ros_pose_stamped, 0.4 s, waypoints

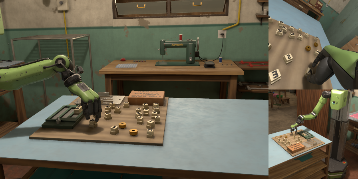R 530 -368 48, 3 2 -100, 75 -66 1, 15, tips 15 26 125, 15 68 125, 6 43 74, -10 40 66. Base. Camera 576 -1283 407, 12 95 -27, 99 -13 -3
pose: {position: {x: 0.5300, y: -0.3675, z: 0.0477}, orientation: {x: -0.910, y: -0.414, z: -0.016, w: 0.002}}
gripper: {position: 0.0151}
thumb: {thumb_x: 0.0151, thumb_y: 0.0257, thumb_z: 0.1246}
index: {index_x: 0.0153, index_y: 0.0685, index_z: 0.1253}
middle: {middle_x: 0.0062, middle_y: 0.0430, middle_z: 0.0741}
ring: {ring_x: -0.0098, ring_y: 0.0402, ring_z: 0.0658}
base: {forward: 0.0000, left: 0.0000, turn_left: 0.000}

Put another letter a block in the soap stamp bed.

pose: {position: {x: 0.5302, y: -0.3670, z: 0.0538}, orientation: {x: -0.895, y: -0.445, z: 0.011, w: -0.007}}
gripper: {position: 0.0149}
thumb: {thumb_x: 0.0144, thumb_y: 0.0254, thumb_z: 0.1246}
index: {index_x: 0.0152, index_y: 0.0682, index_z: 0.1252}
middle: {middle_x: 0.0061, middle_y: 0.0431, middle_z: 0.0743}
ring: {ring_x: -0.0098, ring_y: 0.0402, ring_z: 0.0659}
